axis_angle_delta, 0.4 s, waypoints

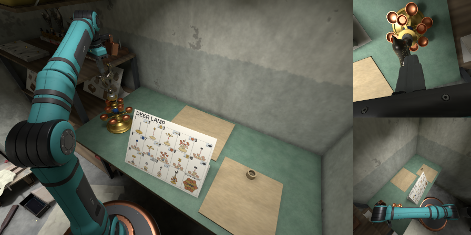R 617 182 389, 0 0 -100, 44 90 0, 0. Camera -76 -372 805, 72 16 -67, 24 -97 2

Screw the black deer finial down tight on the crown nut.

position: -0.7 -1.5 0.0; rotation: 0.09 0.21 -0.97 0.2; gripper: 4.2
